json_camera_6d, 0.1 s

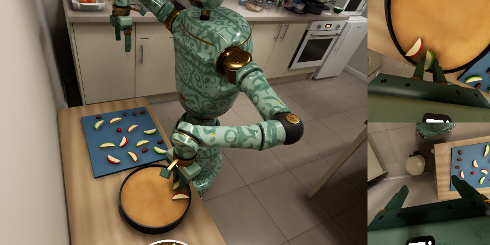R -265 -345 1008, -14 75 65, 50 62 -60, 110. L -16 197 764, -13 75 65, -63 -57 53, 20. Base. Camera 704, 14 -75 -65
{"right": {"position": [-0.265, -0.345, 1.008], "rotation": [0.853, -0.244, 0.461, 0.503, 0.618, -0.604], "gripper": 0.110}, "left": {"position": [-0.016, 0.197, 0.764], "rotation": [-0.767, 0.340, -0.545, -0.629, -0.569, 0.530], "gripper": 0.020}, "base": [0.000, 0.000, 0.000]}

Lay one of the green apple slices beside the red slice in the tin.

{"right": {"position": [-0.265, -0.345, 1.008], "rotation": [0.853, -0.244, 0.462, 0.503, 0.618, -0.604], "gripper": 0.110}, "left": {"position": [-0.017, 0.202, 0.767], "rotation": [-0.766, 0.340, -0.546, -0.629, -0.569, 0.530], "gripper": 0.018}, "base": [0.000, 0.000, 0.000]}
